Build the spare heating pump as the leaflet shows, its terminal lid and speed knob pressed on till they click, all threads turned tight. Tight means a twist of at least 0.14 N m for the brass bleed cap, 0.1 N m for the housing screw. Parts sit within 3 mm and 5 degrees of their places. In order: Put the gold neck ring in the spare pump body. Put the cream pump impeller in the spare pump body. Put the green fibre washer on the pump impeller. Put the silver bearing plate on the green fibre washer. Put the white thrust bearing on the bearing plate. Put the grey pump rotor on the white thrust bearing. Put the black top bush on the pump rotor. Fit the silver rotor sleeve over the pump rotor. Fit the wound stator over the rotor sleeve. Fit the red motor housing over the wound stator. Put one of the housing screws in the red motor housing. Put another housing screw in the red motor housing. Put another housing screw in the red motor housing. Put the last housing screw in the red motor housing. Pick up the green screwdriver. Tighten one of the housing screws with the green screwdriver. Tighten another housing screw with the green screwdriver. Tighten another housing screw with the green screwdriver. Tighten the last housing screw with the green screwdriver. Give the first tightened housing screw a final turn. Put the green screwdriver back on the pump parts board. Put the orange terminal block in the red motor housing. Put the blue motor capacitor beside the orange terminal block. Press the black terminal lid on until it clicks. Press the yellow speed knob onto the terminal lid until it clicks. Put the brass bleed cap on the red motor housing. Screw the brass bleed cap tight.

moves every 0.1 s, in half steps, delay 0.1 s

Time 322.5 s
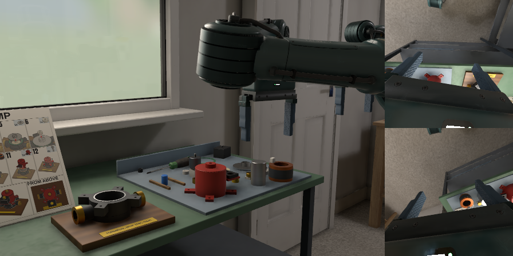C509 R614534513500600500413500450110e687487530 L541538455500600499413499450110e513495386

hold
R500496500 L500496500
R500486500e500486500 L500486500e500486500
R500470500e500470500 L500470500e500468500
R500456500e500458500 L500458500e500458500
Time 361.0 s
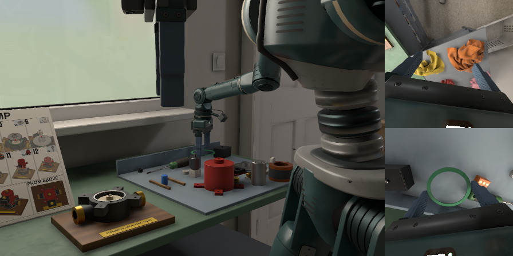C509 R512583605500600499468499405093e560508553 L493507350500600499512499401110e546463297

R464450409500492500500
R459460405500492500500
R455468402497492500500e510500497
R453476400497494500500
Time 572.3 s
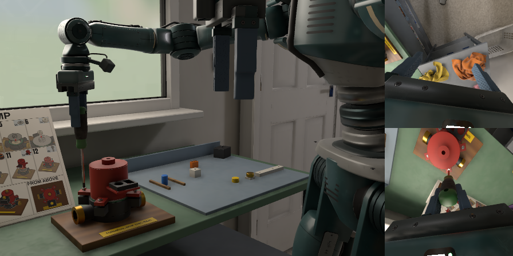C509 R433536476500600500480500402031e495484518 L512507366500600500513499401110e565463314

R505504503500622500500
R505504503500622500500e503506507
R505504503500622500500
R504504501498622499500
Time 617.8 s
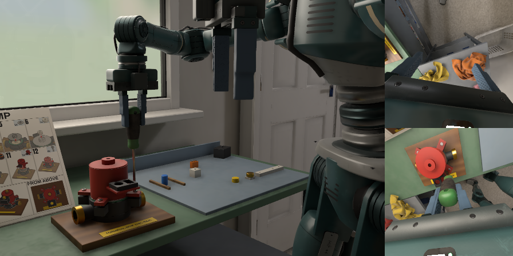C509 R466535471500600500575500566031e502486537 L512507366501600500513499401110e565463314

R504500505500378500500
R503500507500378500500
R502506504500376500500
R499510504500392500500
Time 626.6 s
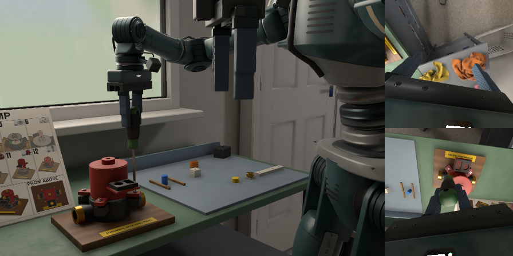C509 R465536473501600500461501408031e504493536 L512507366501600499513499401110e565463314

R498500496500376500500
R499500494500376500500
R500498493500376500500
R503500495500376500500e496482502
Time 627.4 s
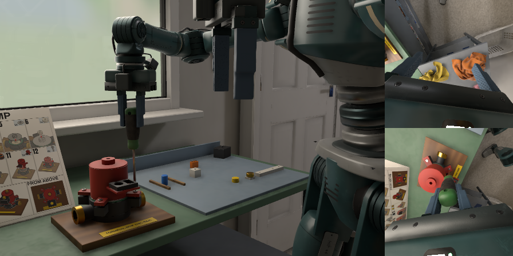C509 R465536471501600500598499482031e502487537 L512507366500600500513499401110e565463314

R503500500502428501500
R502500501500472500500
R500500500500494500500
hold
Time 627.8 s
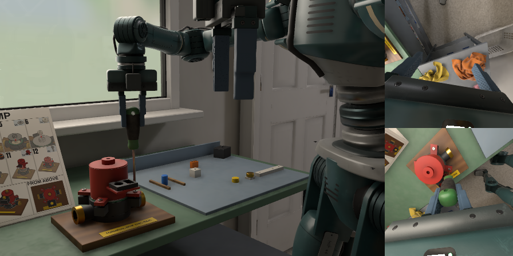C509 R466536471500600500597500526031e502486537 L512507366501600500513499401110e565463314

hold
R504500501500452500500
R506500502500402500500e500486507
R506500502500378500500
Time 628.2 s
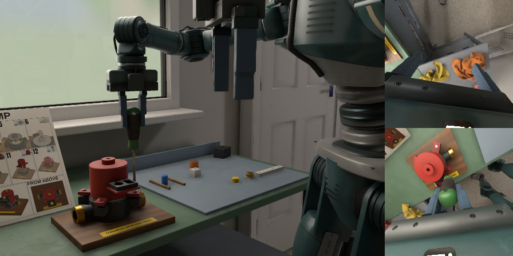C509 R466536471500600500588500548031e502486537 L512507366501600500513499401110e565463314

R505498503500378500500
R504500505500376500500
R504500505500378500500
R501506506500378500500
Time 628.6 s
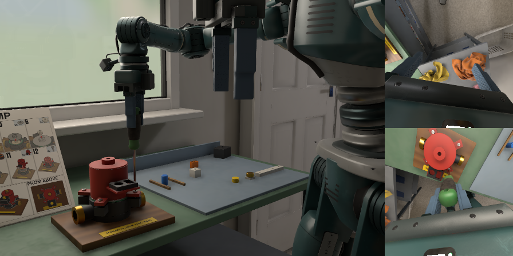C509 R467536472500600500517500598031e502483539 L512507366500600500513499401110e565463314

R499510504500386500500e500492503
R499510504500426500500e500492503
R499504502500472500500
R500504500
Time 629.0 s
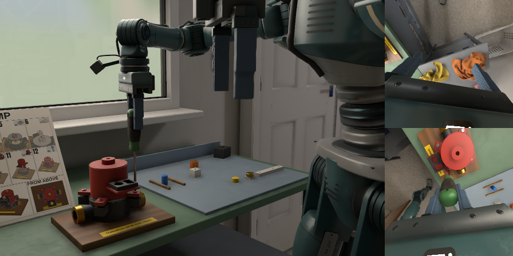C509 R467537473500600500454501589031e503482539 L512507366500600500513499401110e564463314

hold
R500504500502506501500
R501504498500534500500
R500504497500564500500
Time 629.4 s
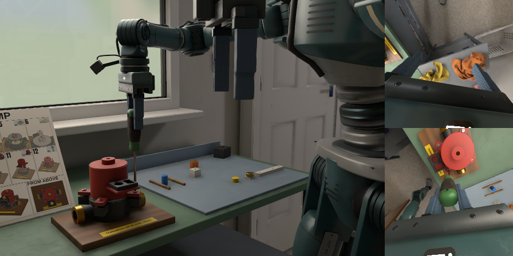C509 R467537473500600500456500590031e502482539 L512507366500600500513499401110e565463314

R500504497500580500500
R500504497500584500500
R500504497500584500500
R498504496500584500500
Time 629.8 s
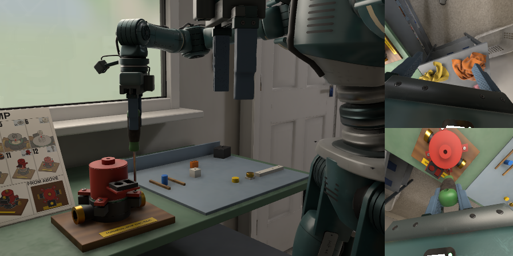C509 R467537472500600500511500599031e502483539 L512507366500600500513499401110e565463314

R498504496500584500500e500506497
R498504496500584500500
R497504498500584500500
R497504498500586500500
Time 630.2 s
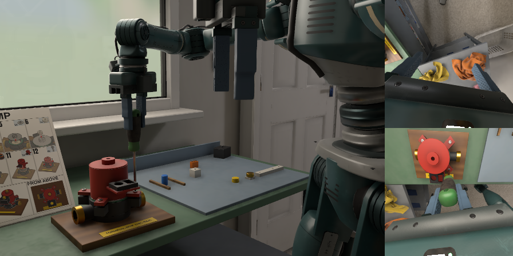C509 R467537471500600500564500577031e502485538 L512507366500600500513499401110e565463314

R496504499500586500500
R496504499500586500500e500504497
R496504499500586500500
R497504500500582500500
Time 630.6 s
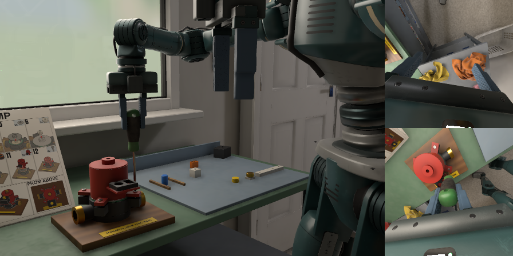C509 R466537471501600500596499527031e502486537 L512507366500600500513499401110e565463314

R497504500500564500500
R499504502500544500500
R499504502500532500500
R500504500500530500500
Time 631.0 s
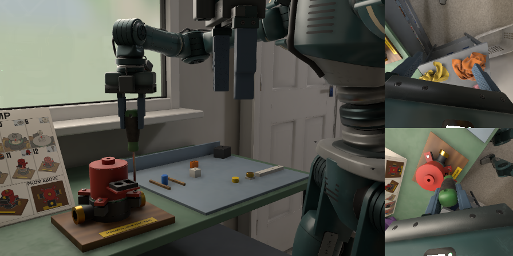C509 R466537471501600500599499488031e502487536 L512507366500600500513499401110e565463314

R500504500500532500500
R497504500500532500500
R499504502500530500500
R499504502500530500500
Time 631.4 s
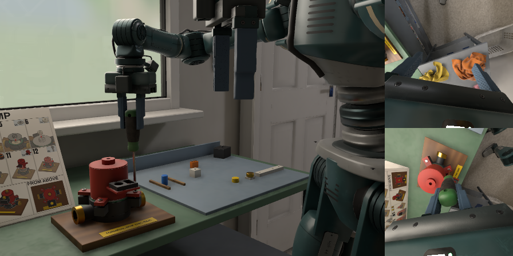C509 R465537471501600500595499468031e502488536 L512507366500600500513499401110e565463314

R500504500500532500500
R499504502500532500500
R499504502500532500500
R500500500500494500500
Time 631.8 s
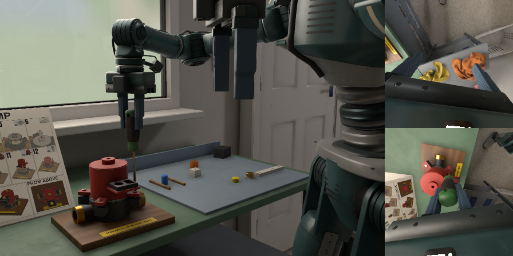C509 R465537471501600500587500451031e502489536 L512507366500600500513499401110e565463314

hold
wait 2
R500500500500500500500
R500496500
R500488500
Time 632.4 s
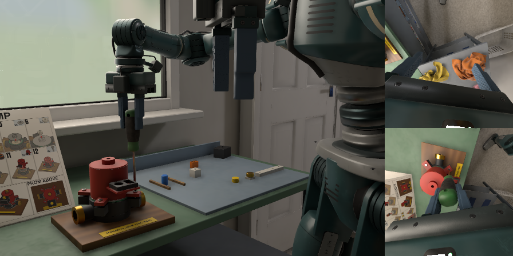C509 R465537471501600500589500455031e502489536 L512507366501600500513499401110e565463314

R503478507500488500500
R507472525500458500500
R504474542500430500500
R489482561500410500500
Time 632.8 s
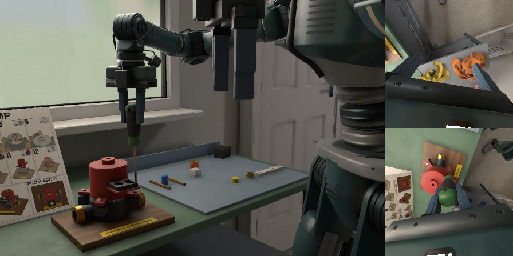C509 R466533473501600500595500468031e503487538 L512507366501600500513499401110e565463314

R471492565500398500500
R454504561500394500500
R449514545500398500500e499486504
R449520523502410501500
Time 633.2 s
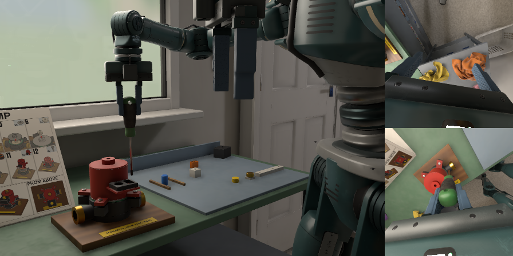C509 R461531486501600500593499537031e506484545 L512507366500600500513499401110e565463314

R459518505502432501500
R478512499500464500500
hold
hold
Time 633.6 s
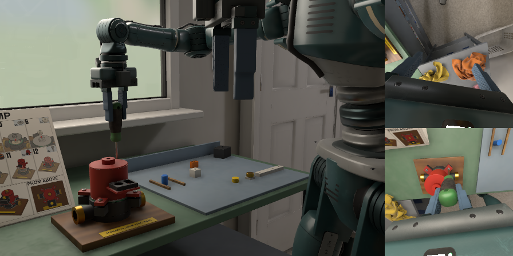C509 R452535489501600500565499576031e505483543 L512507366501600500513499401110e565463314

hold
hold
hold
R501500498
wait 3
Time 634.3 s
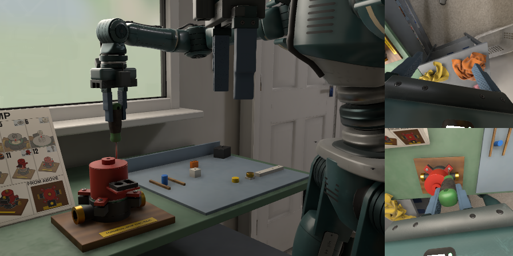C509 R452535489501600500564499576031e505483543 L512507366501600500513499401110e565463314

R502502501
R500506503
R499512502
R499514502500506500500
R498508499500534500500
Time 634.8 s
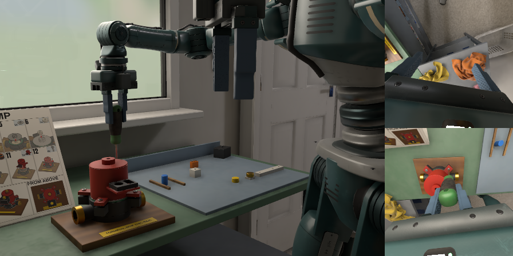C509 R452537489501600500565500576031e505484543 L512507366501600500513499401110e565463314

R498506499500562500500
R498506499500578500500
R497506500500582500500
R497506500500582500500
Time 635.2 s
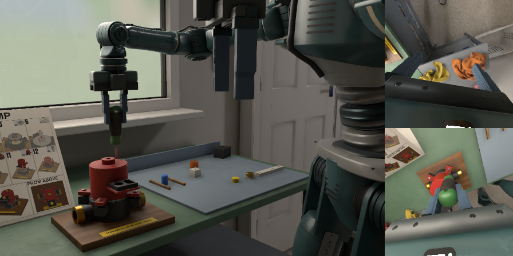C509 R452537489500600500591500541031e505485542 L512507366500600500513499401110e565463314

R497506500500582500500e502500501
R496506502500584500500
R496506502500584500500
R498506503500582500500
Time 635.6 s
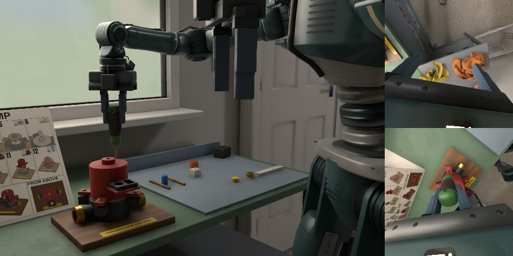C509 R451537489500600500598500482031e505485542 L512507366500600500513499401110e565463314

R498506503500582500500
R498504503500582500500
R499504504500582500500
R499504504500584500500
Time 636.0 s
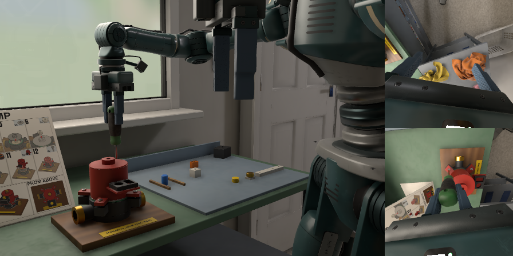C509 R451537490500600500572500430031e505487541 L512507366501600500513499401110e565463314

R499504504500584500500
R499504504500582500500e502502501
R501504506500582500500
R502504504500582500500
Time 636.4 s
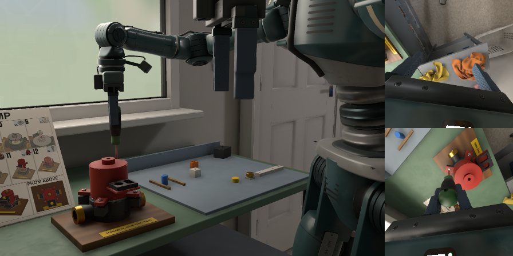C509 R451537490500600500520500402031e505489541 L512507366500600500513499401110e565463314

R502504504500582500500
R502504504500582500500
R502504504500582500500
R503504502500584500500
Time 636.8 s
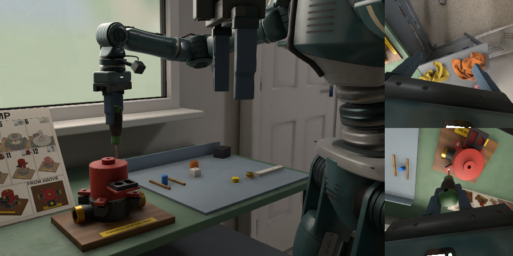C509 R451537491500600500461500408031e506490542 L512507366500600500513499401110e565463314

R503504502500584500500e502506501
R503504502500584500500
R503504502500580500500
R504504501500562500500
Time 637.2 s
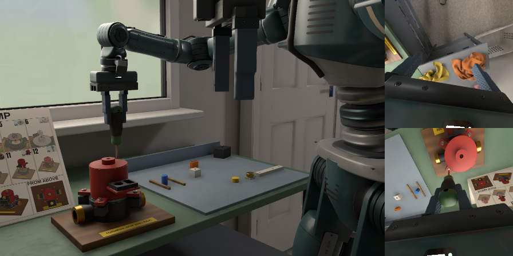C509 R452537491500600500417500445031e506492542 L512507366500600500513499401110e565463314

R500500500500500500500
hold
hold
hold
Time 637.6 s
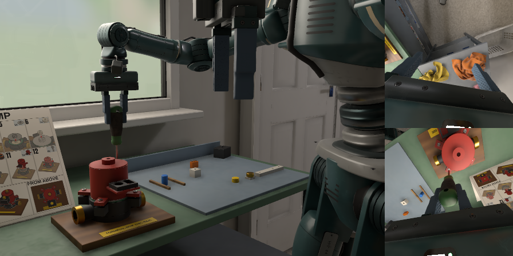C509 R452537491500600500413500451031e507493542 L512507366500600500513499401110e565463314

hold
R500498500
R500488500
R501478506500502500500
R507478525503510500500
R514486549507520497500
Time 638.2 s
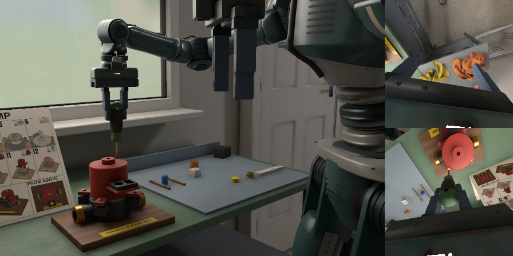C509 R452534492500600501413500452031e507492542 L512507366501600500513499401110e565463314

R521496571512528496500
R524504583515532496500
R525510586517534497500
R525512586518534498500
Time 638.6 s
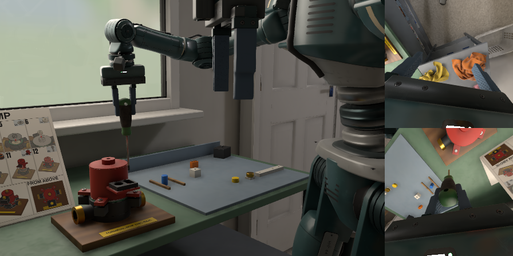C509 R456534507503600509404506471031e511491549 L512507366501600500513499401110e565463314

R525514586517534497500e533488540
R526514587514534498500
R527516590510536500500
R527518590504538501500
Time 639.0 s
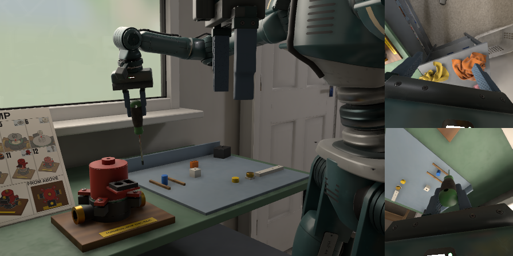C509 R462537526508598519400509497031e518489557 L512507366501600500513499401110e565463314

R526520587498536503500
R524522583494536505500
R523522578487534508500
R520520573483532510500
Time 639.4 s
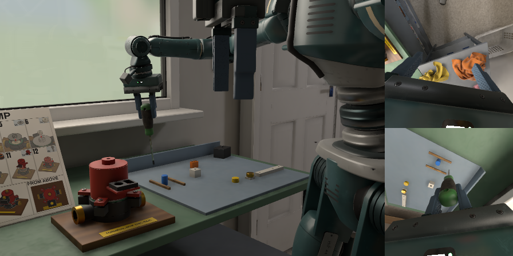C509 R467542544510598514403507524031e529487566 L512507366500600500513500401110e565463314

R517520566481528513500
R514520559480526515500
R514518556477526515500
R512518553477524515500
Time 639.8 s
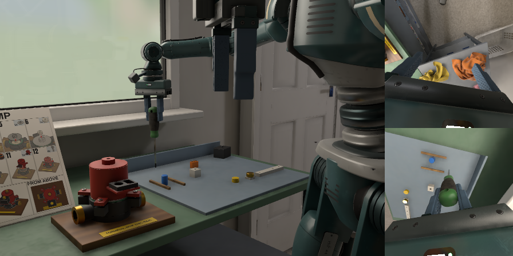C509 R471546558502600498410502543031e542482574 L512507366500600500513500401110e565463314

R510518551477522518500
R510518549477522518500
R510518549477522518500
R510522549476522520500
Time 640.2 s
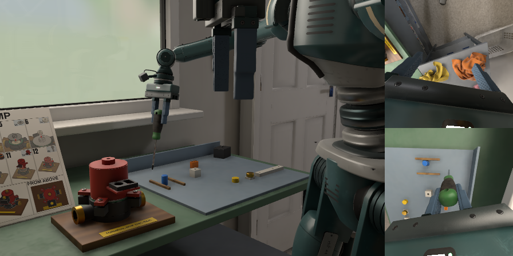C509 R473550569487597482418500557031e551476578 L512507366500600500513500401110e565463314

R509524546476524520500
R508526545479524519500
R507530539482522519500
R504532532484520516500
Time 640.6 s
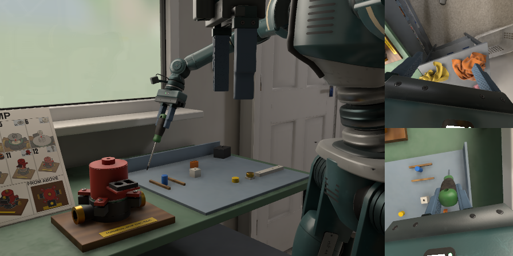C509 R475555578469590470429499571031e556471579 L512507366500600500513499401110e565463314

R502522518491514509500
R501510506
hold
hold
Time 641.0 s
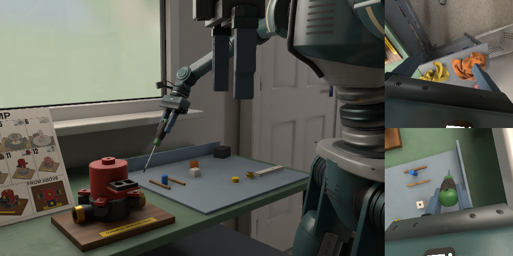C509 R475559582462587468435499576031e557471579 L512507366501600500513499401110e565463314

R500498500498498499507
R502500501
R511510508503500495500
R523522519509500491500
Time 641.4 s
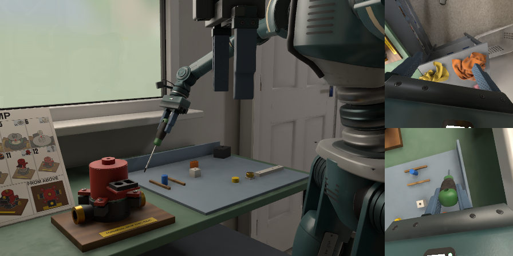C509 R476560582463587468435500576031e556471579 L512507366501600499513499401110e565463314

R535534530513500485500
R545550537518500478507
R547562538520500475500
R543570536521500473500
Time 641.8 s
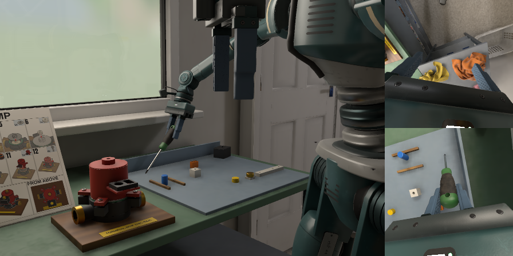C509 R483568589473594477435500576032e556473579 L512507366500600500513499401110e565463314

R537574534523500475500
R531576529522500476500
R524570522521502478500
R517560514516502482500
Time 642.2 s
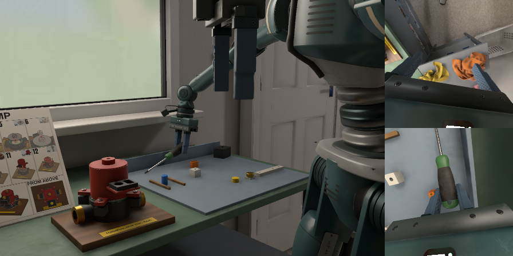C509 R491583595491599491435501576032e552482577 L512507366500600500513499401110e565463314

R510544510512500486500
R507530505509500491500
R502514501506500495500
R500506500
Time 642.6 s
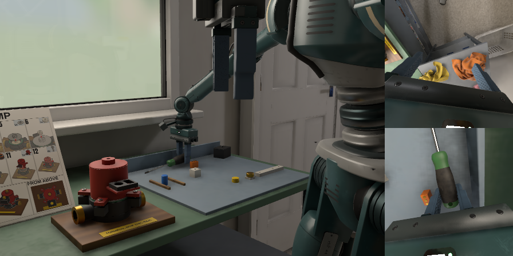C509 R493592597500600499435500576032e548490574 L512507366500600500513499401110e565463314

hold
R500500500
R500498500500500500510
R500498500500500500506
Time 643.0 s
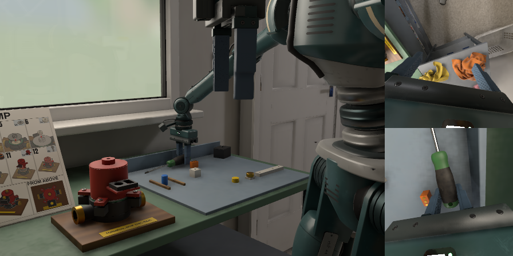C509 R493592597500600500435500576032e547490574 L512507366500600500513499401110e565463314

hold
hold
R500496500
R500474500
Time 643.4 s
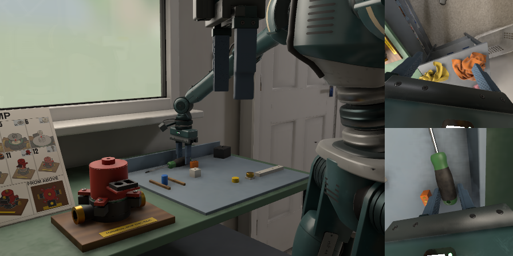C509 R493592597500600500435500576038e547490574 L512507366501600500513499401110e565463314

R503450500
R509442494500502500500
R519452484500504500500
R535474471498504499500
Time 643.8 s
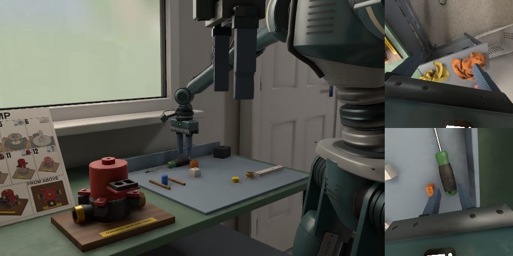C509 R494582596500600500436500577038e551483577 L512507366501600500513499401110e564463314

R545498464498504499500
R540516467500506500500
R528524478
R514518488
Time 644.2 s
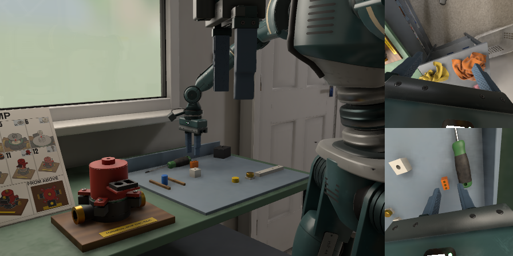C509 R503582590500600500439500579038e556475579 L512507366500600500513499401110e564463314

hold
hold
R500500500
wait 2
R499500502
hold
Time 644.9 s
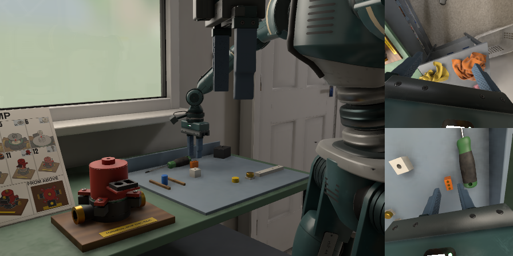C509 R504584589500600500439500579038e556475579 L512507366500600500513499401110e564463314

hold
hold
R498516499500500500492
R497532498
R497536498
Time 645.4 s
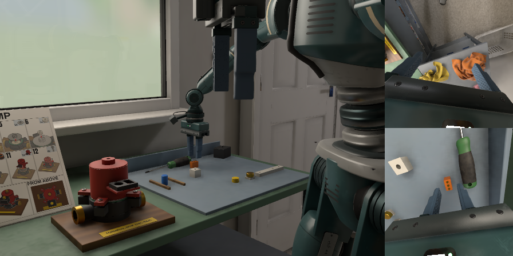C509 R503585589500600500439500579032e555476579 L512507366500600500513499401110e565463314

R498528499
R500516500
hold
hold
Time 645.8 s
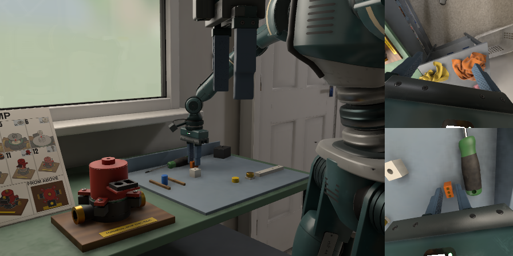C509 R503591588500600500439500579030e554481578 L512507366500600500513499401110e565463314

hold
R500500500500502500481
hold
hold
hold
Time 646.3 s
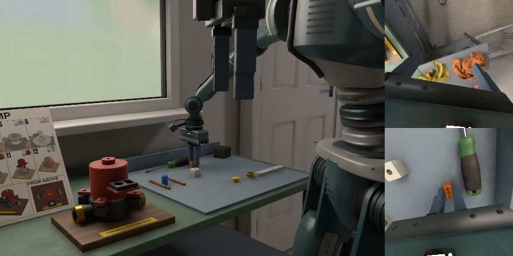C509 R503591588500600500440500580016e554481578 L512507366500600500513499401110e565463314

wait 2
R500496500500500500495
R500492500
R501480491500494500500
R504466473500486500500
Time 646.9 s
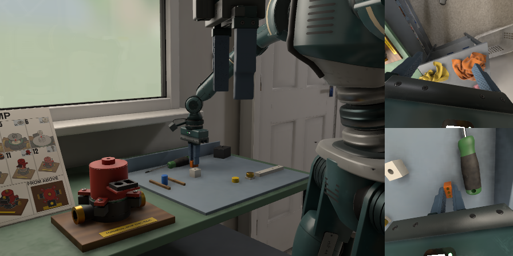C509 R503590588500600500439500579015e554481578 L512507366501600499513499401110e565463314

R501458450500478500500
R494454425500472500500
R486454409498468499500
R482458401498464499500
